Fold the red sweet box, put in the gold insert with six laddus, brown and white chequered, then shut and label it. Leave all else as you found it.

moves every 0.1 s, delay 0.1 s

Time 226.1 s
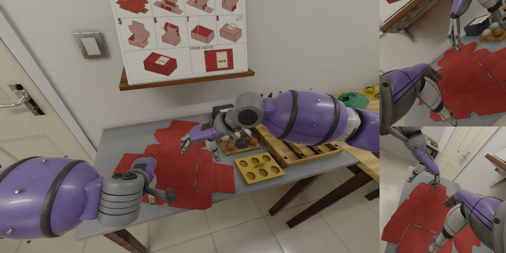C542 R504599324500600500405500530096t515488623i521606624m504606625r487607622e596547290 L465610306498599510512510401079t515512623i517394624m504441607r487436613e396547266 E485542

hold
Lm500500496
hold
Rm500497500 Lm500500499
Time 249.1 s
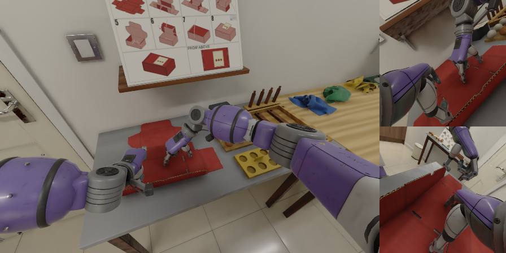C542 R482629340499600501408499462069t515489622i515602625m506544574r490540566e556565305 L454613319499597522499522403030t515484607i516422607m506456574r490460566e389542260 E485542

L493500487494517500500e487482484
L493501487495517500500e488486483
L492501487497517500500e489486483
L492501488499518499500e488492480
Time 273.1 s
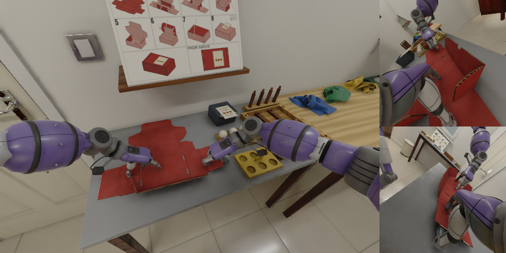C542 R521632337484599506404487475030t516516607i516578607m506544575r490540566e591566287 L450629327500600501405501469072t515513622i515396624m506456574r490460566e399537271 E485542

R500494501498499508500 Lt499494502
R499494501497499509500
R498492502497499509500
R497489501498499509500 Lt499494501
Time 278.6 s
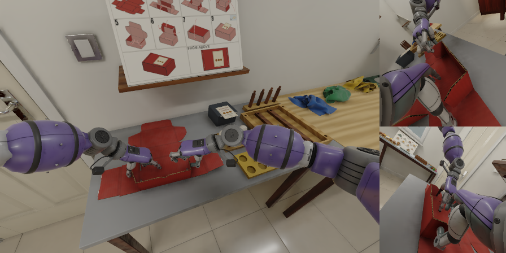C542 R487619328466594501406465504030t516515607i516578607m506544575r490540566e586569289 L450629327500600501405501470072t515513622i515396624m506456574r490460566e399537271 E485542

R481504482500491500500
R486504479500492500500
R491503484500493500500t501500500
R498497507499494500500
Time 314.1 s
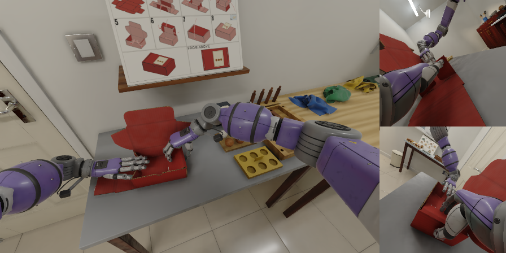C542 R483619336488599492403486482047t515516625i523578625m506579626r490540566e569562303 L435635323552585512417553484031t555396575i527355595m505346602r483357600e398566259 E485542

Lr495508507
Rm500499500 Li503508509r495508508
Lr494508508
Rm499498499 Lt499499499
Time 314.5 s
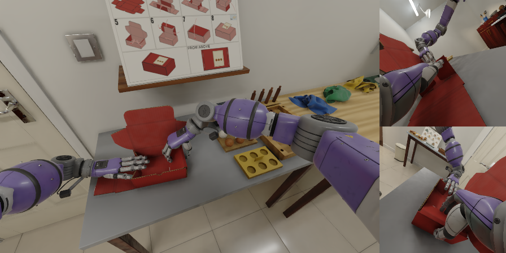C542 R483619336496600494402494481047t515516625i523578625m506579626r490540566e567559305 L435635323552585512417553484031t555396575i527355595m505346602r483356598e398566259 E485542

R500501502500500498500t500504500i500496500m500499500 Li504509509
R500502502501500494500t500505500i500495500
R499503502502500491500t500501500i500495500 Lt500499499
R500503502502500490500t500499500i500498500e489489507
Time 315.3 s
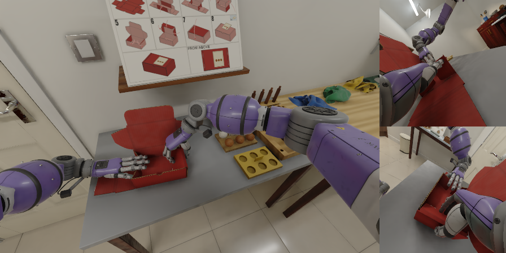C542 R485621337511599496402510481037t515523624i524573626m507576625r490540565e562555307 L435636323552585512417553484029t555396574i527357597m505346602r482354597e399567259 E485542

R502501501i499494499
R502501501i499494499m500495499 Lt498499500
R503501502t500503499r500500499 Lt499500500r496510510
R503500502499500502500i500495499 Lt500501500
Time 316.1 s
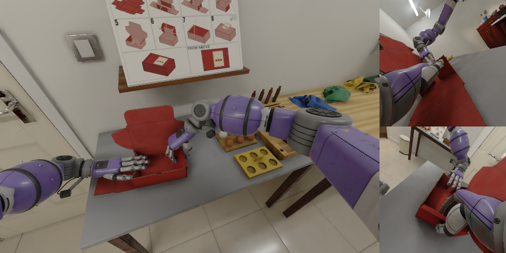C542 R486621337508600496402507481027t515529623i524570626m507572624r490541563e564556307 L435636323552585512417553484031t556397574i527356596m505346602r483355597e399567259 E485542

R500501501500500500500m500496500 Lt503501500r496510509
Lt497499500i503506507
Rt500504499i499495499m500496499 Lt498499500
Rt500506499i499494499m500496499 Li504506507
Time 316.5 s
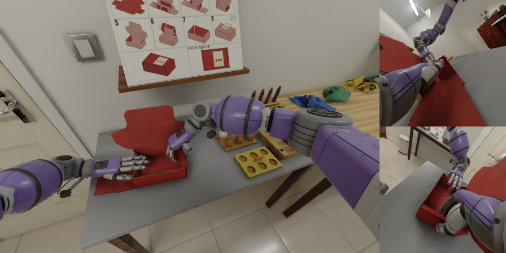C542 R486621337508600496402507481024t515530624i524568625m507570625r490541563e565556306 L435636323552585511417553484032t556397574i527355595m505346602r483357598e399567259 E485542

R500501501500500501500t501507498m500495499r500500499 Lt498499500
R501501501499500505500t501508498i500494499
R502501501498500508500t501509498i500494499m500495499 Li504508509r495508508
R503501501497501511500t501510498i499494499r500500499 Lt498499500
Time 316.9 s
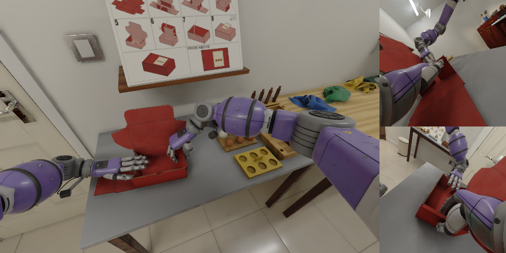C542 R487621337503600495402502481019t515532623i524566625m507567625r490541562e566557306 L435636323552585511417553484032t556397574i527354594m505346602r483357598e399567259 E485542

R503501501497501513500t501511497i499493499m499495499 Li504508509r495508508
R503502501497500514500t501512496i499493498m499494498 Lt497498500i504507507
R503502501497500514500t501512496i499492498m500494498 Lt500499500
R502501501497501514500t502512496i499492498m500494498r500501499 Lt498499500
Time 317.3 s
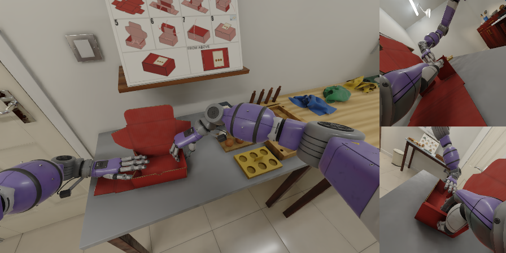C542 R488621337484598491403482482013t515536623i523563625m506564624r490541561e570562302 L435636323552585511417553484030t555396574i526356596m505346602r482356597e399567259 E485542

R501501501498501511500t502513496m500493498 Li504508507r496509510
R500501501499501507500t502514495i499491497m499493497 Lr496510511
Rt502515495i499490497m499492497r500500499 Li504508507r496510511
R499501501t502516494i499489496m500491496 Li504508507r496510511
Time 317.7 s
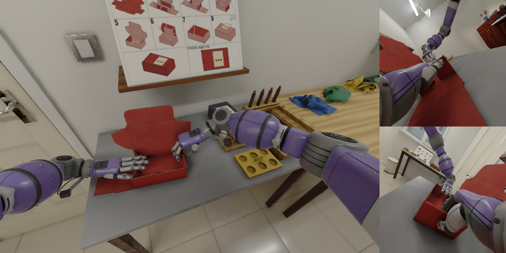C542 R488621337470595489406469484012t515537622i524562625m506564625r490542560e573567298 L435636323552585512417553484028t555396574i526359598m505346602r482354596e399567259 E485542

Lr496511511
Rt502518493i498489496m500491496r500500499 Li505507506r497512512
Li505506506r497513513
Li505505506r496510510
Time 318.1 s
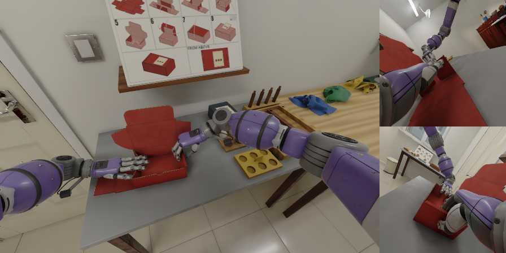C542 R488621337471595489406469484010t515537622i524562625m507563624r490542559e573567298 L435635323552585512417553484028t556396574i526360599m505346602r483355598e399567259 E485542

Rt501508498i499495499m500496499
Rt500499500i501500500m500501500r500500501
Rt500499500i501501500 Li504506506
Rt500498500i500502500m500502500 Li504506506
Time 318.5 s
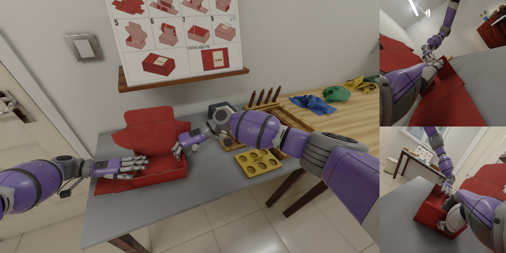C542 R488621338470595489406469484012t515536623i524562625m507564625r490542559e573567298 L435635323552585512417553484029t556396574i527358598m505346602r483355598e399567259 E485542

Rt500498500i500502500m500502500
hold
Ri500500499 Lr495510509
Rm500500499
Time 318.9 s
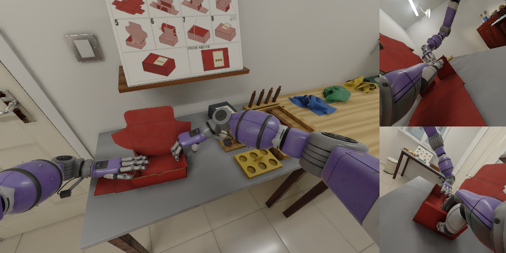C542 R488621337470595489406469484019t515533623i525566625m507567625r490542560e573567298 L435636323552585512417553484029t556396574i527358598m505346602r483355598e399567259 E485542

R498502500501499494500 Li504505506
R496501500502499487500e494484512
R494501500503499483500t500501500m500499500 Li504505506
R494501500503499481500 Lt498500501
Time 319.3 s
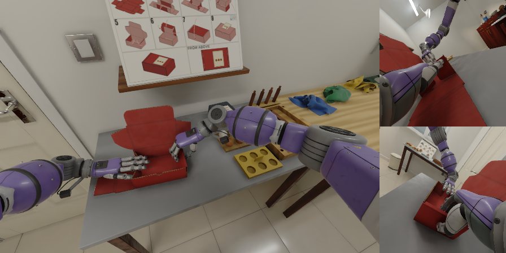C542 R487621337486599492403485482020t515532623i524566625m507567624r490542560e570561302 L435635323552585511417553484030t555396574i527355595m505346602r483356598e398566259 E485542

R494501499503499482500t501503499i499499500m500499500
R494501499504499482500m500499500 Li504507508
R495501500503499487500i500499500
R497500501501499494500t501505498 Li504508508
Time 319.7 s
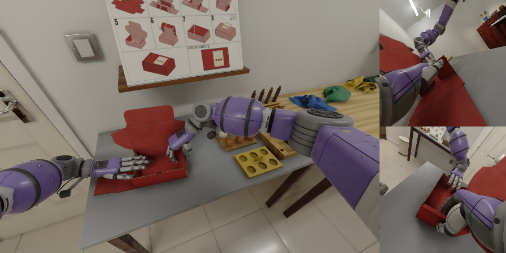C542 R486621337509600496402508481021t515530623i524565625m507566624r490542560e565556306 L435635323552585511417553484031t556396574i527355595m505346602r482356598e398566259 E485542

R499500501i500499500 Li504508509
Rt501507498 Lr496508508
hold
Rt501505499i499497499m499498500r500499506
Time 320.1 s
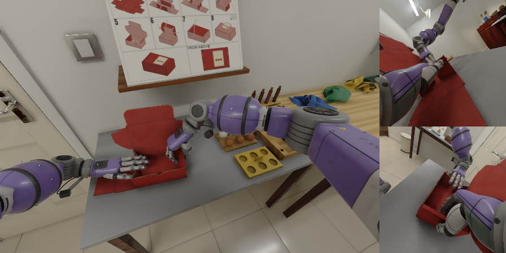C542 R486621337512599496403511480020t515531623i524565625m507566624r490542560e563555307 L435635323552585511417553484031t556396575i527355595m505346602r482356598e398566259 E485542

Rt502517495i498490498m499492498r500499504 Li503509509r495507508
R500500501t503530487i498484494m499485494r500500499 Lt498499500i503510510
Rt504534485i498484495m499486494r500500497 Li504509508
Rt504533485i498485495m499487495r500500497 Li504506506r496507508
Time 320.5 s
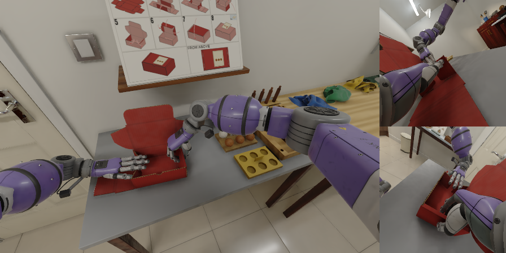C542 R486621337511599496403511480011t515534622i523560624m506561623r490541562e563555307 L435635323552585511417553484029t556396575i527358598m505346602r482353595e398566259 E485542

Rr500500497 Lt499500500
R497499499499500502500t505530485i498488495m500489496 Lt498499500i503506506r496509509
R498499500498500507500t506531484i498487495r500501497 Li503505505r497509510
R500499500498501511500 Lr497509510
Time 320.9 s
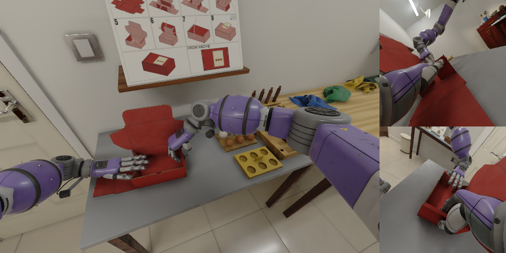C542 R487621337509599496402508480004t514538622i522556623m505557622r490541558e564555307 L435635323552585511417553484029t556396574i527358598m505346602r481353595e398566259 E485542

R501500499497501513500r500501498 Lt499500500r497510510
R502500499497501514500 Lt499500501i502505506r497511511
R502500500497500514500 Lt498500501r498512511
R502500500497500514500t505530485m500487494r500501499 Li502505506r497511510
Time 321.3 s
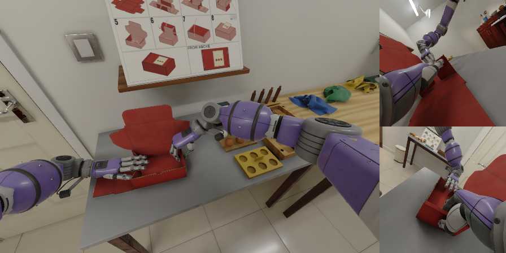C542 R487621337490599493402489482003t514539622i522557624m506558624r490542556e569560303 L435635323552585511417553484030t556396574i528357597m505346602r482355597e399566259 E485542

R502500500497501515500e509511491 Lr498510510
R502501500497501513500 Lt497500501i502506506r498511510
R500500500498501508500t505528485i498485493m498486492 Li502506506
Li502506506
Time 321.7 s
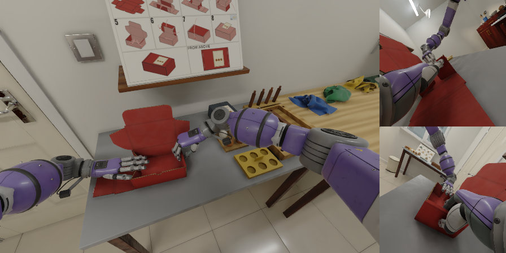C542 R488621337472595490406471483003t514540622i522558625m507559625r490543556e573565299 L435635323552585511417553484030t556396574i527357597m505346602r483357599e399566259 E485542

Lr497509510
hold
Lr497509510
Rt506527486m501484491 Lr496509509
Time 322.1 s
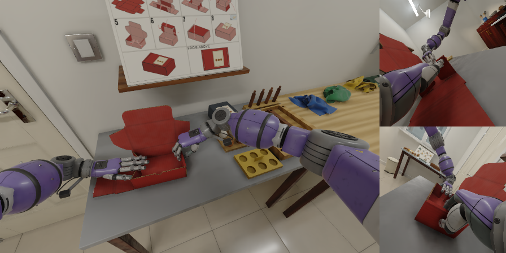C542 R488621337471595489406470484003t513540621i521558625m504559625r490543556e573565299 L435635323552585511417553484030t556396574i527358598m505346602r483355598e399567259 E485542

Lr496508509
R497501500500499496500t505522490i500487494m501487492 Li503504505r496508508
R496504499502499489500t504518492i500489495m500489493 Lt498499501i503504504r496509509
R494507498503499483500t503515494i500491496m499490494 Lr496511511
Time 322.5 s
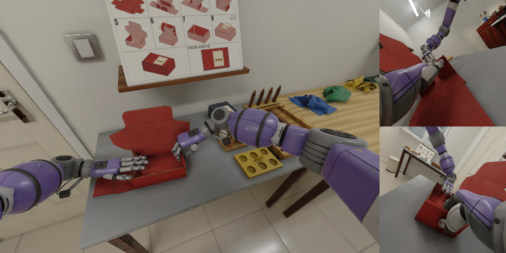C542 R487621338478597491404477483003t514540622i523558625m507559624r490543554e572563301 L435635323552585511417553484030t556396574i527356597m505346602r483355597e398567259 E485542

R494511497502499481500t502513495i499492497m499491495 L500512499r495508508
R494515497502498482500t502511496i499493497m499492496 Lr495509508
R496518498502498484500m500495498 Lt499500501i503504505
R498518498501499488500i499496499m500497499 L500512499
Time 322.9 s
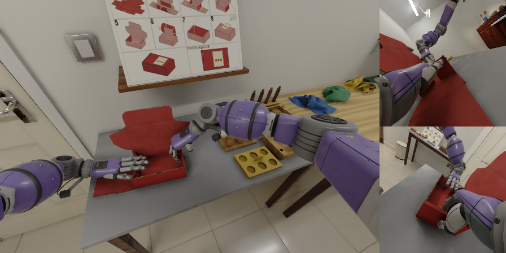C542 R486622338500600496402499481005t514537623i523556623m506557622r490543554e567559305 L435636323552585511417553484029t555396574i527357597m505346602r482356598e399567260 E485542

R500516498499500494500 L500513500i503504505r496509509
R501516498t502514496 Lt498500501
R501516498 Lt498500502
R501517498i499498499m500499500 Lt500501502r496508509
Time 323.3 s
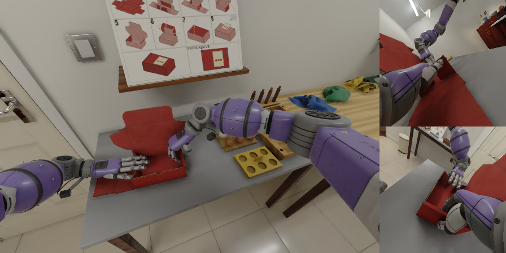C542 R486623338507600498402506481005t515535623i523555624m506556622r490543553e564557307 L435636323552585511417553484030t555395574i527355595m505346602r482356598e399567260 E485542

Rt502514495 Lr496508508
R502517498 Lt497500502
Li503506507r496509509
Lt498500502
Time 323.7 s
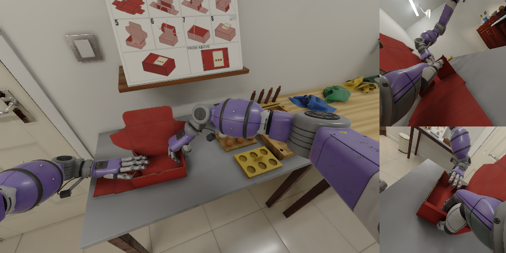C542 R486623338507600498402506481006t515535623i522555623m506556622r490543553e564557307 L435636323552585511417553484030t555396574i527355595m505346602r482356598e399567260 E485542

Lt497500502i503507508
Rt502514496 Li503508508
Lt496500502
Lt496500501
Lt498500501
Lt500501500i503507507
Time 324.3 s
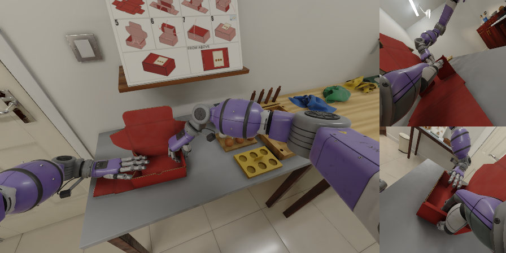C542 R486623338507600499402506480006t515535623i522555623m506556622r490543553e564557307 L435636323552585511417553484030t555396575i526357597m505346602r482355597e399567260 E485542

R502515498t501509498i500499500r500500501 Lt499500501i504507507
R502513498t500501500i500499500
R502511498t500499500i500501500m500501500r500500501 Lt501501500i504505506
R502510498t500499499i500502500m500502500r500500501 Lt499500500
R503507498t500499499i500503500m500503500 L499512499t499500500i504506507
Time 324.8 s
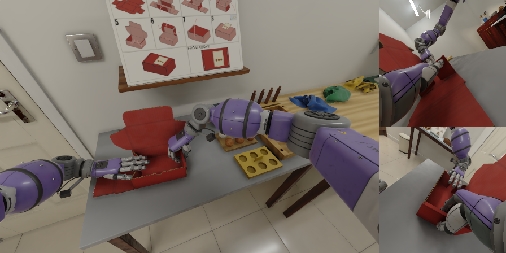C542 R486624338507600498402506480009t514532624i522555623m506556622r490543552e564557306 L435636323552585511417553484030t556396574i527356596m505346602r482355597e399567260 E485542

R503500499t501499499i500504500m500504500 Lt502501500
R504492499t501495500i500508501m500508501r500499504
R504481501498500500500t501494501i501509502m500508502r500498508 Lt499500501i503507508
R503473502498499501500t500495501i501508501m500507502r500498507 Lt502501500
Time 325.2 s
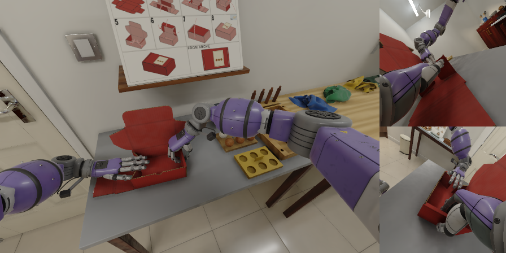C542 R487622337508600496402507480015t515530623i522560623m506561623r490543554e565557306 L435635323552585511417553484031t556397574i527356596m505346602r483355597e399567259 E485542

R502472502499498501500i501505501r500499506 Li503507507
R502477501499498501500m500502501r500499506 Lt501500500i503507507
R501488501 Lt502500500i503507507r495509509
Rr500500503 Li502508508
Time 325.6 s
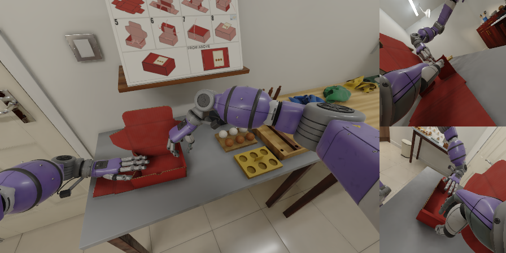C542 R488610337506600495403505478028t515525624i524568625m506568625r490540563e567552307 L435636323552585511417553484031t556397574i527356596m505346602r483355597e399567259 E485542

Rm500501500 Lt498499501
hold
hold
hold
